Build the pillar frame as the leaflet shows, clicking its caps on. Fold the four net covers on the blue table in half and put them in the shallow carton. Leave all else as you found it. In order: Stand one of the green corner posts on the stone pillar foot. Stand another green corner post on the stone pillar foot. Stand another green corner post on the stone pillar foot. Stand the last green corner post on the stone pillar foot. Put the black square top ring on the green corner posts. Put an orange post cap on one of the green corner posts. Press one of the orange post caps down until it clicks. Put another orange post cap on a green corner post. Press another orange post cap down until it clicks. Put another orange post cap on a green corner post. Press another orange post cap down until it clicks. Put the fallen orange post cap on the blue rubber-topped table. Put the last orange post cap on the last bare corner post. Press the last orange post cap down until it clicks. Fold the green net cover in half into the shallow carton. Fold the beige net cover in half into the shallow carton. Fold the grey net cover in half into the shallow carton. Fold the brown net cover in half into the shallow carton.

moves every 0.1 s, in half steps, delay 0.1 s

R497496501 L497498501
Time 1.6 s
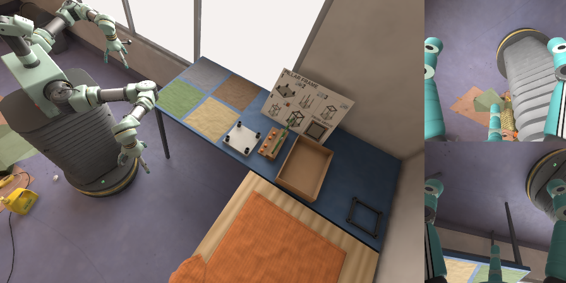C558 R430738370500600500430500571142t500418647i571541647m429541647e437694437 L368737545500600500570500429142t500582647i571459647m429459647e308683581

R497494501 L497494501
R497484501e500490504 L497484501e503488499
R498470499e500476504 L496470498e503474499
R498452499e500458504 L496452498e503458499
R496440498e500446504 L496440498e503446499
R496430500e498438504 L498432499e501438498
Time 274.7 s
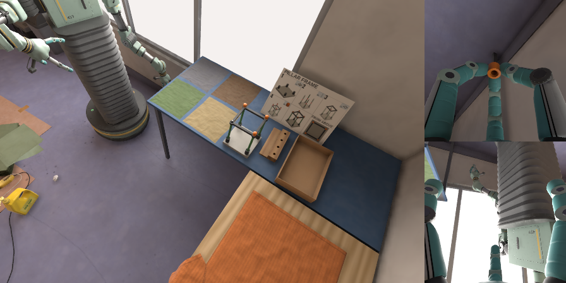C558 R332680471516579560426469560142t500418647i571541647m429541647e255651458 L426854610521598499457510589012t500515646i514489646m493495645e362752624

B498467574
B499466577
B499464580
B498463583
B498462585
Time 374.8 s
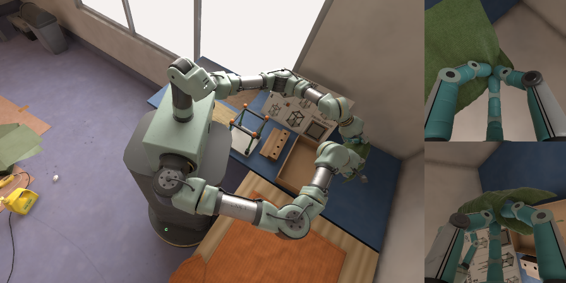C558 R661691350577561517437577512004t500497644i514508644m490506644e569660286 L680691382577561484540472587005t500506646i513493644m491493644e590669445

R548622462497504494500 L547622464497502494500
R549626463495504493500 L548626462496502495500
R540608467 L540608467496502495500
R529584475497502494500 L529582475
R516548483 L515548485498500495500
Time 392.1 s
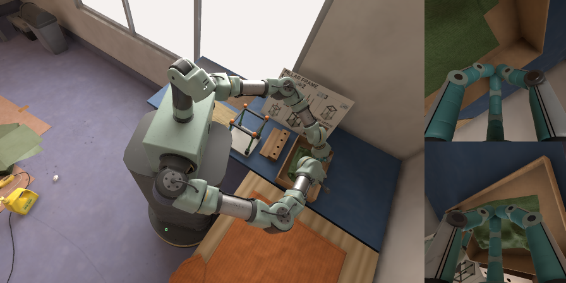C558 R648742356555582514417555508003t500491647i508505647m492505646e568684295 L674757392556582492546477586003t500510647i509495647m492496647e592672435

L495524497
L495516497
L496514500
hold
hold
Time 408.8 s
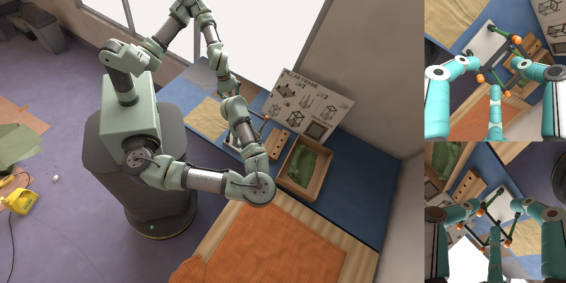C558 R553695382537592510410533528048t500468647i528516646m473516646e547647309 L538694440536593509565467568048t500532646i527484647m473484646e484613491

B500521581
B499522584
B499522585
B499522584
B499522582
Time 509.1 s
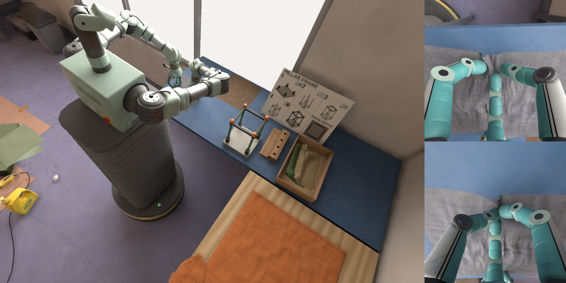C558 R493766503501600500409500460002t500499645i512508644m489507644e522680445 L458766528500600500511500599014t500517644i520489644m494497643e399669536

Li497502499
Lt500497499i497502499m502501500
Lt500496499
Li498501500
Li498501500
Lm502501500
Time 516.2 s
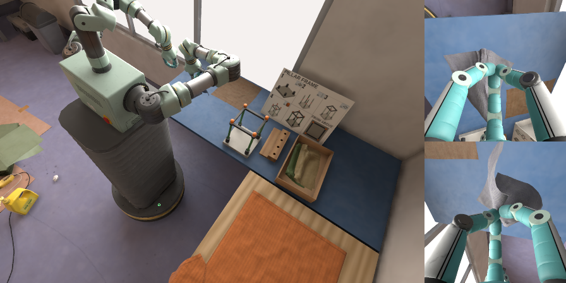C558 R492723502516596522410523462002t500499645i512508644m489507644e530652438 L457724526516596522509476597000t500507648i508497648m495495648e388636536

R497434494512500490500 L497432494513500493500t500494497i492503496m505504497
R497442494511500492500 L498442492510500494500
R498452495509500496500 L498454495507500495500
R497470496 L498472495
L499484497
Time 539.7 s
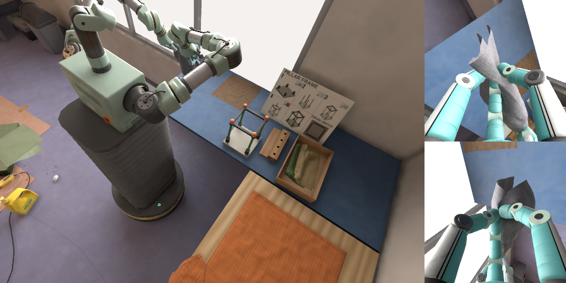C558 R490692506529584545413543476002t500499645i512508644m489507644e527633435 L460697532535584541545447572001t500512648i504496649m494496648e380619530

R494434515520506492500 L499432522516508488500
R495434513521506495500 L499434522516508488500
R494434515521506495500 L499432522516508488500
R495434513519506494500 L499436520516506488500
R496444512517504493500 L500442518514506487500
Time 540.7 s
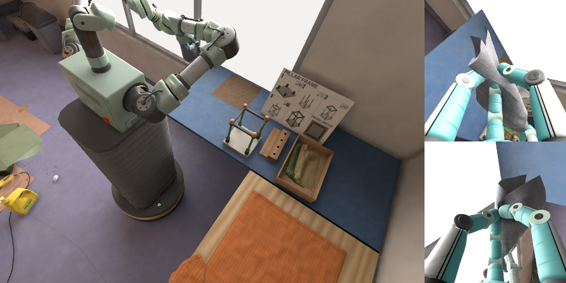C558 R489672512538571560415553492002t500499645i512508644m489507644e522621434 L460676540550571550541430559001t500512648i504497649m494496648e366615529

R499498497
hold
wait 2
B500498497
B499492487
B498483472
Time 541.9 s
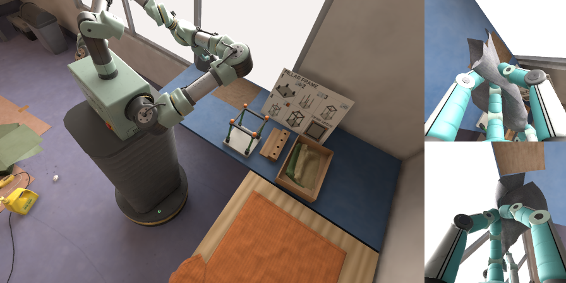C558 R515672486548571552415553506002t500499645i512508644m489507644e535621404 L491676520557571541550430552001t500512648i504497649m494496648e397614523

B492455426
B493458430
B494463438
B495470450
B497478464
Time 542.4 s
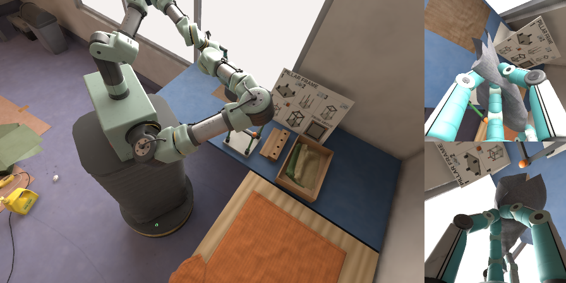C558 R545672439559570539419553527002t500499645i512508644m489507644e543621355 L531676477566571526561430537001t500512648i504497649m494496648e439614505

B499488480
B501495490
B505498488
B510496476
B516492461
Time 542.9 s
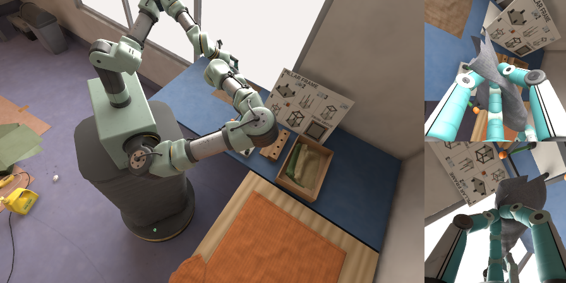C558 R552672424562570534422553534002t500499645i512508644m489507644e544621341 L540676463568571520564430532001t500512648i504497649m494496648e452615498

B521488448
B526485437
B528483429
B530482424
B531482422
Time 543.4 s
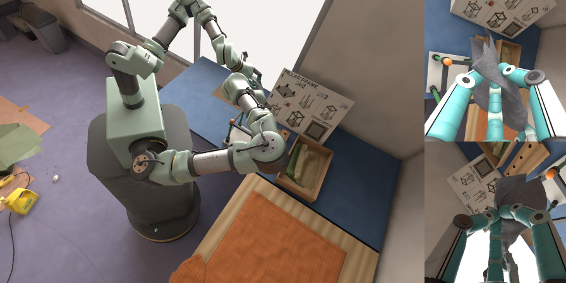C558 R573672398567571521430553548002t500499645i512508644m489507644e548621317 L569677438570571507569430519001t500512648i504497649m494496648e489615489

B531482421
B530483423
B528484428
B526485436
B522487445
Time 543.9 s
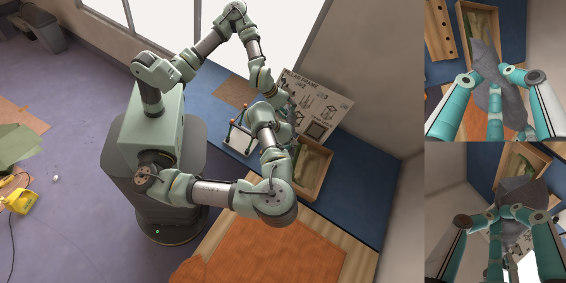C558 R592672356571571502445553565002t500499645i512508644m489507644e546621285 L599676396569571488571430500001t500512648i504496649m494496648e535615467

B518490457
B512494470
B506497484
hold
hold
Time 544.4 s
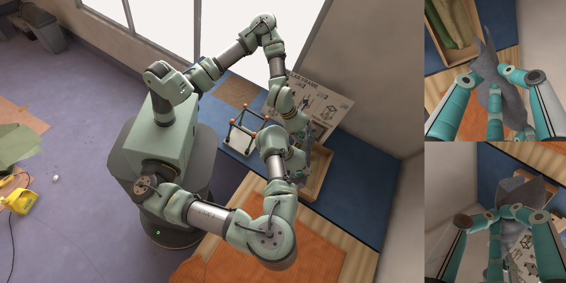C558 R597672332570571493455552572002t500499645i512508644m489507644e542621269 L609676371567571478571430490001t500512648i504496649m494496648e556614451

hold
hold
hold
hold
hold
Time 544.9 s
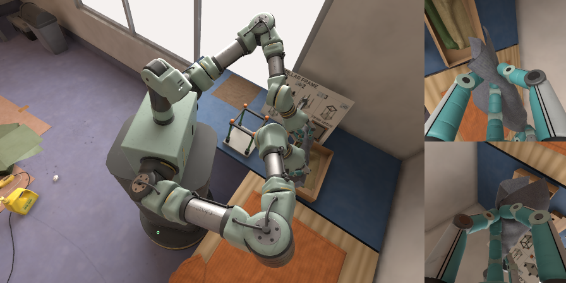C558 R596672333570571492455553572002t500499645i512508644m489507644e542621269 L609676372567571478571430490001t500512648i504496649m494496648e556615451

hold
hold
hold
hold
hold
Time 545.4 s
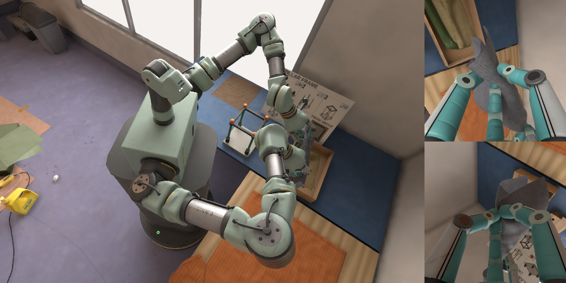C558 R596672333571570492455553572002t500499645i512508644m489507644e542621269 L609676372567571478571430490001t500512648i504496649m494496648e556615451

hold
hold
hold
hold
hold
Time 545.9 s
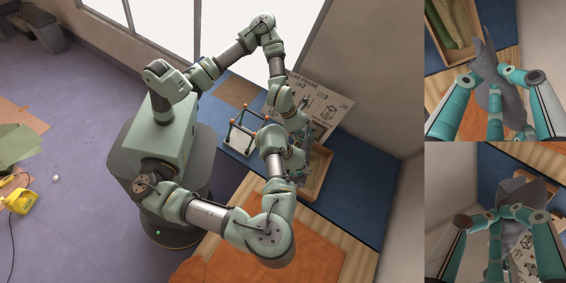C558 R597672333570571492455553572002t500499645i512508644m489507644e542621269 L609676372567571478571430490001t500512648i504496649m494496648e556615451

hold
hold
hold
hold
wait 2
B505503498
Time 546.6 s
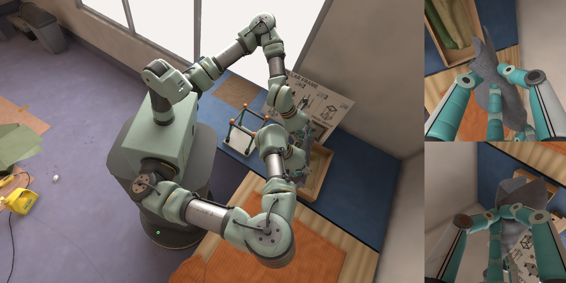C558 R596672333570571492455553572002t500499645i512508644m489507644e542621269 L609676372567571478571430490001t500512648i504496649m494496648e556615451

B515508495
B526514491
B531516490
B527515491
B516509495
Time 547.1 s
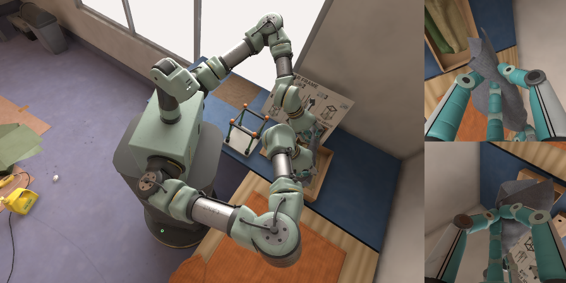C558 R605672333570570491457553573002t500499645i512508644m489507644e549622270 L618676371567571477570430488001t500512648i504496649m494496648e568615451

hold
hold
hold
hold
hold
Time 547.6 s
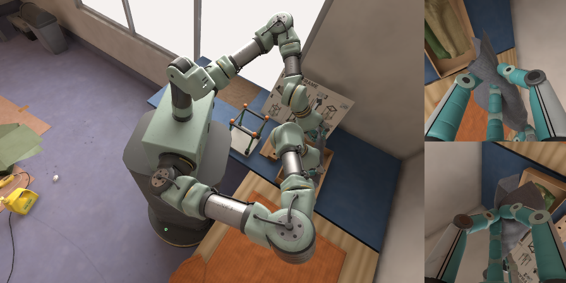C558 R607671333571570490458553573002t500499645i512508644m489507644e552620271 L621675372567570476570429488001t500512648i504496649m494496648e572614452

hold
hold
hold
hold
hold
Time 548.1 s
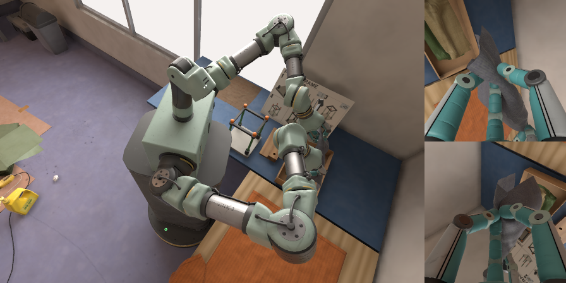C558 R610672334570571490457553573002t500499645i512508644m489507644e553621271 L624677372566571476571430488001t500512648i504496649m494496648e573615452

hold
hold
hold
R500498500
R496496500 L496496500
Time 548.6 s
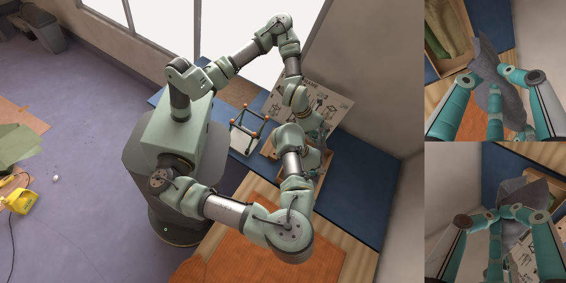C558 R609672333570571490457553573002t500499645i512508644m489507644e553621271 L623676372566571476570430488001t500512648i504496649m494496648e573615452

hold
hold
hold
hold
hold
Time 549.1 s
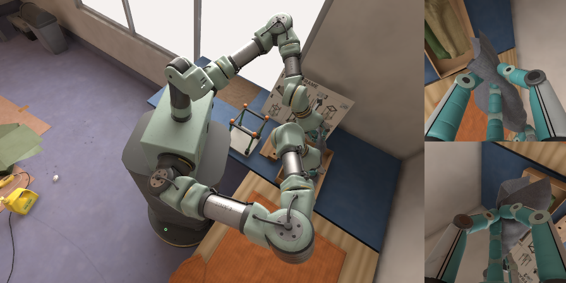C558 R609672333570570490457553573002t500499645i512508644m489507644e553621271 L623676372566571476570430488001t500512648i504496649m494496648e573615452

hold
hold
hold
hold
hold
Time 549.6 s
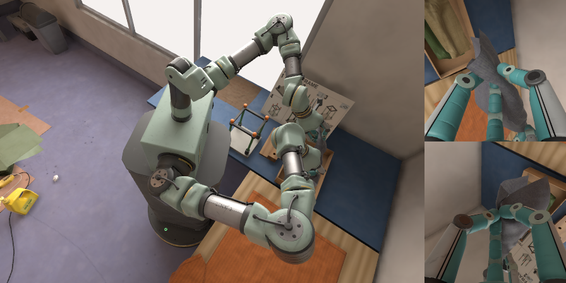C558 R609672333570571490457553573002t500499645i512508644m489507644e553621271 L623676372566571476570430488001t500512648i504496649m494496648e573615452

hold
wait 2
R528504511508500498500 L534504509505502496500
R561510521516500495500 L572510518509504491500
R590518532523502494500 L604516526513504489500
R601520536525502495500 L616520530515504490500
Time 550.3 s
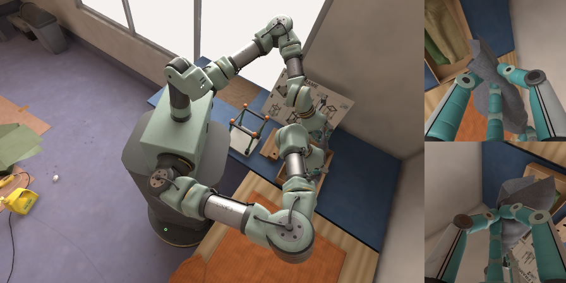C558 R614673336571570494458550576002t500499645i512508644m489507644e554623272 L629677373568570477568429485001t500512648i504496649m494496648e574616453

R601520536526502494500 L616518530516504488500
R599518535526502494500 L613516531516506488500
R596518533526502494500 L609514529516506488500
R596516533526500494500 L609516529516506488500
R598518534524500493500 L611516530514504487500
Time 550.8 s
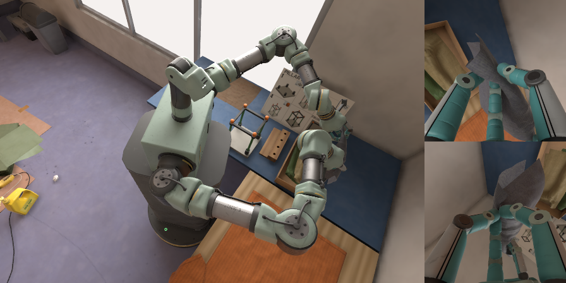C558 R636677343573568505461536585002t500499645i512508644m489507644e562637276 L654681380572567482562426475001t500512648i504496649m494496648e579625452

R599518535524500493500 L613518531514504487500
R599520535526502494500 L614518529514504487500
R594522532524502493500 L608520526514506487500e532542453
R577536514518502492500e519558544 L587534510510504490500
R557552494509502491500 L563550493505504491500
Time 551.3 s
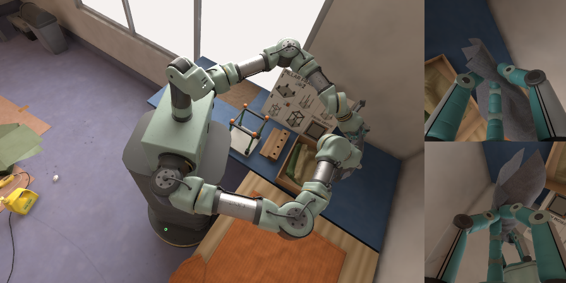C558 R657682351576563516463523590002t500499645i512508644m489507644e568651285 L678686386577562486555424465000t500512648i504496649m494496648e585634446

R542564477502502492500 L544564478499502493500
R537570470498502492500 L537568470
R537572470497502494500 L537572470497500494500
R536574471497502494500 L537574470497500494500
R536576471497502494500 L536576471497502494500
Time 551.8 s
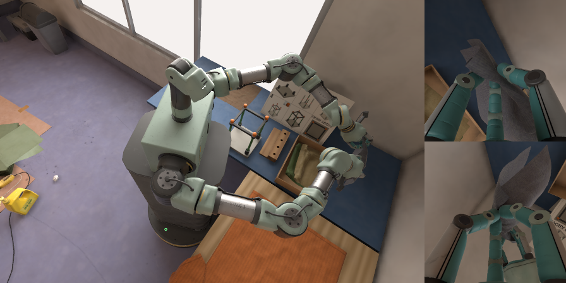C558 R667695347579559515465524591002t500499645i512508644m489507644e569662288 L688699381579559485552422465000t500512648i504497649m494496648e590644437

R536574471497502494500 L536574471497502494500
R535574469497502494500 L534572470496502495500
R535572469497504494500 L534572470497502494500
R534572470497504494500 L534572470
R532572474497502494500 L533572472497500494500
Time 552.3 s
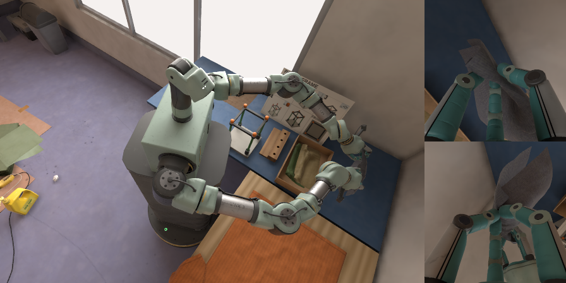C558 R675711341582556513467527591002t500499645i512508644m489507644e569673292 L697715376581556482549419466000t500512648i504497649m494496648e593658427

R522568480 L522566480497500496500
R510560490 L507560490
R500554496 L497554496
R494552499 L491550500
R494552499 L491550500
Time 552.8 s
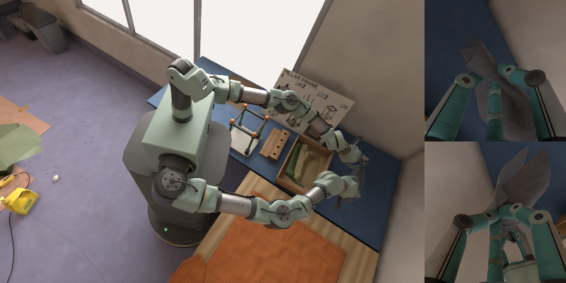C558 R680725338583555512468529590002t500499645i512508644m489507644e568683298 L701729372582555482547418467000t500512648i504497649m494496648e593672415

R494550499 L490548502
R495534497 L490534502
R494518499
R494502499 L488502501
hold
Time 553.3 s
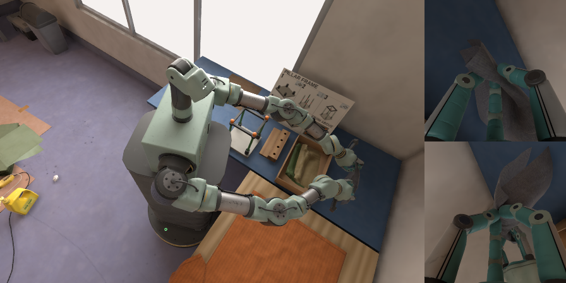C558 R680733338583555511468529590002t500499645i512508644m489507644e567688301 L702737372582554482547418467000t500512648i504497649m494496648e592680410

hold
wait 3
R492496498
R492494498
R490494497
hold
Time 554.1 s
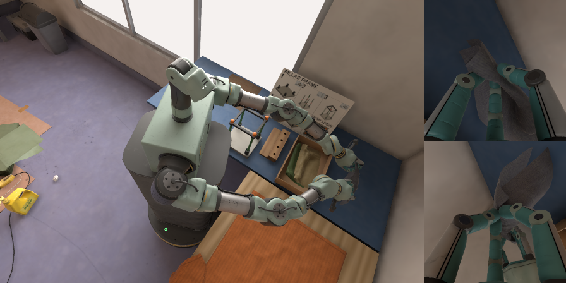C558 R680733338583554511469529590002t500499645i512508644m489507644e567688301 L702737372582554482547418467000t500512648i504497649m494496648e592680409

hold
hold
hold
R478504511502500505500e500494504 L474502511502500505500
R461512522501500512500 L458508523503500511500
R446516533502498517500 L446512533506498514500
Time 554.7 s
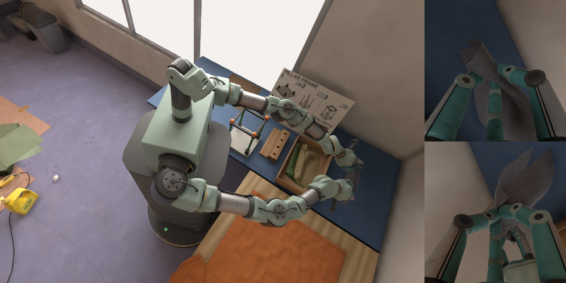C558 R679733338583555512468529590002t500499645i512508644m489507644e567688300 L701738372582555482548418467000t500512648i504497649m494496648e592679410

R442518537501498519500 L440514536507498517500e505468559
R442520537501498519500 L440514536507498517500
R442520537501498519500 L441514534507498517500
R443520535501498519500 L444516533507498517500
R443520535503496520500 L444516533507500517500
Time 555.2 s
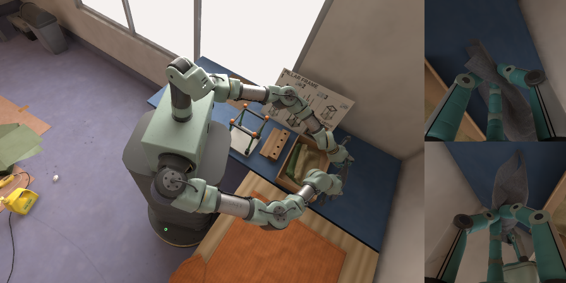C558 R669738345575564513464524590002t500499645i512508644m489507644e567687297 L691741380575564485556426464000t500512648i504496649m494496648e593672424

R444518536503496520500 L445516534506500519500
R444520536503498520500 L446514533506500519500
R448520534500498521500 L450516530508498520500
R452522531500498521500 L454518527508498520500
R455522528499498520500 L457518525506500519500
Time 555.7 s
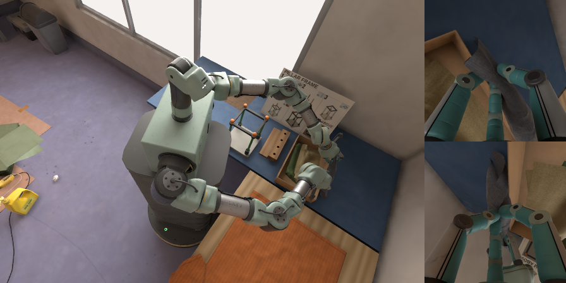C558 R658743353566574515460517590002t500499645i512508644m489507644e567688297 L681745387567574489566435462000t500512648i504496649m494496648e592668432

R455524528498498521500 L460518524505500521500
R456524527498498521500 L462518525505500521500
R458522528498498521500 L460518524505498521500
R459518526499500520500 L461514522506500519500
R462514525498500517500 L465508520505500516500
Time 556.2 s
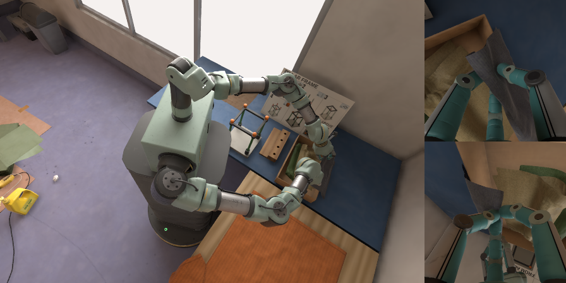C558 R649749359554583515457512589002t500499645i512508644m489507644e567687301 L673750392555583492574446460000t500512648i504496649m494496648e592666436

R464512521499500515500 L467504519504500514500
R465510522499498515500 L468502517504500514500
R464510521499498515500 L468502517504498514500
R464508521498500512500 L469502520504500514500e501498503
R465504520498500512500 L469502520502500513500e499496506
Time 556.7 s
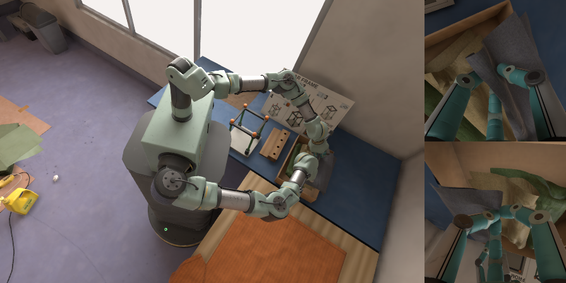C558 R642752364544589514455508589002t500499645i512508644m489507644e568687305 L667752397546589495580456458000t500512648i504496649m494496648e591665439

R466500521499500511500 L467500519502500513500
R469498520499500511500 L467498519503500511500
R469496520499500511500 L467496519503498511500e497506514
R469496520499500511500e502490522 L467496519502500510500e494508520
R470496518497498510500 L470496518502500510500e494512520
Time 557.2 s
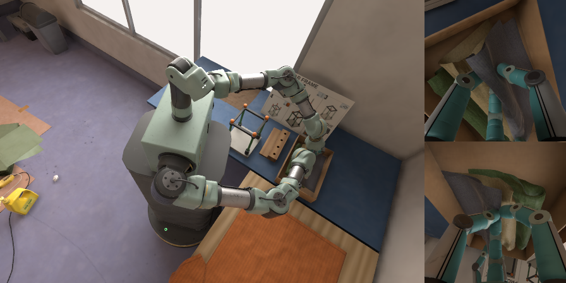C558 R636753369536592513455505589002t500499645i512508644m489507644e568686308 L661753401539592497583464458000t500512648i504496649m494496648e590663442

R477496513 L477494513e495508513
Le498508504
hold
hold
L496498498
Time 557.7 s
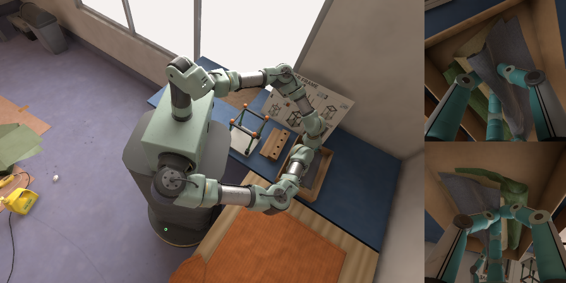C558 R632753371532594512454504588002t500499645i512508644m489507644e568685310 L657753404535594497585468458000t500512648i504496649m494496648e589663446

hold
R496496498
hold
L499498497
R497498496 L501500494
L505502491
R498500495 L508502489
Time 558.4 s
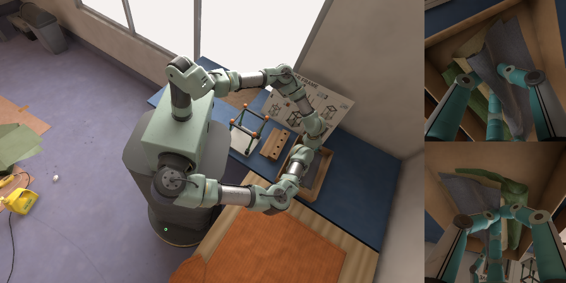C558 R632753371532594512454504588002t500499645i512508644m489507644e568685310 L657753403534594497585468457000t500512648i504496649m494496648e589664445

R498500495 L509504487
R498502495 L509504487
L508502489
R497500496 L506500489
hold
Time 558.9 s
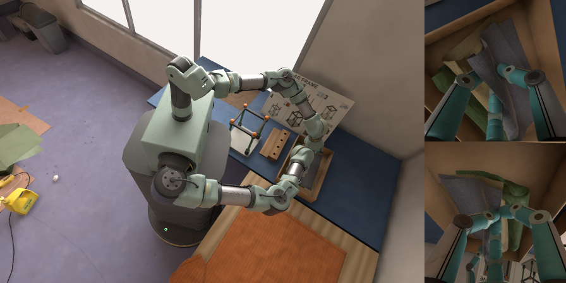C558 R632754371532594512454504588002t500499645i512508644m489507644e568685310 L660755401534594497585468457000t500512648i504496649m494496648e590666442

L499498497
hold
hold
L496496498
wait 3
L495494497
R499498497
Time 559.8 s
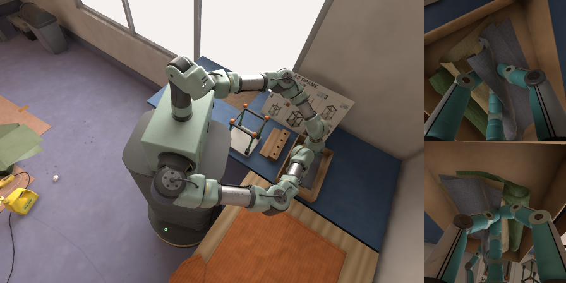C558 R632754370532594512454504588002t500499645i512508644m489507644e568685310 L660755400534594497585468458000t500512648i504496649m494496648e590667441

hold
hold
R496496498
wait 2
R496496500 L493496501
R493496501 L488496505
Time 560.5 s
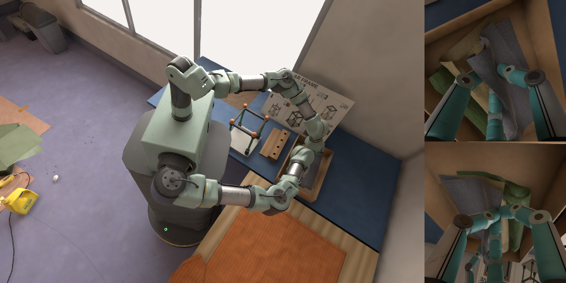C558 R632754370532594512454504588002t500499645i512508644m489507644e568685310 L660755400534594497585468457000t500512648i504496649m494496648e590666441

R492496502 L482496508
R489496503 L477494513
R489496503 L472494514
R489496503 L472494514
R489498503 L475494514
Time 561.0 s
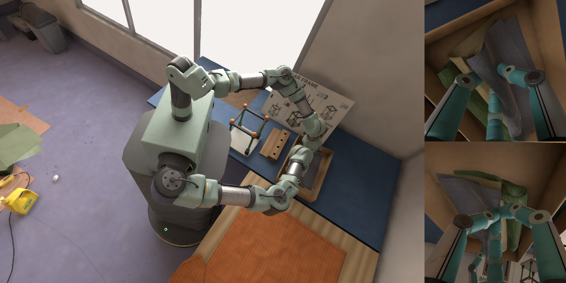C558 R631754371532594512454504588002t500499645i512508644m489507644e568685310 L657755403535594497585468458000t500512648i504496649m494496648e589665444

L481496510
R493498501 L487496507
hold
hold
hold
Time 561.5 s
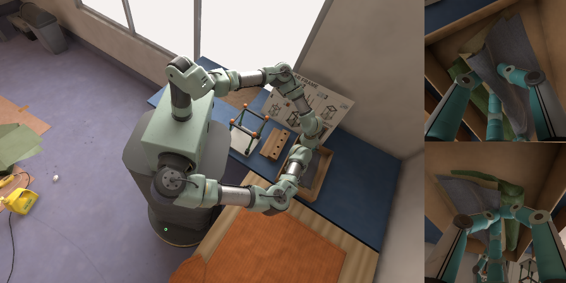C558 R630754372532594512454504588002t500499645i512508644m489507644e568685310 L654754405534594497585468457000t500512648i504496649m494496648e588664448

Lt500486493i483511488m517510489
Rt500498500i499498500m501499500 L494496499t500493495i492506492m509505493
Rt500488501i503501501m496502501 L493496501t500508498i509496497m492496497
Rt500481502i506503502m493504502 L490496502t500518499i521489498m481489499
Rm493504502 L492494502t500520500i523487499m479487500
Rt500490501 L490494502t500513501i517490501m485491501
L492494502t500504500
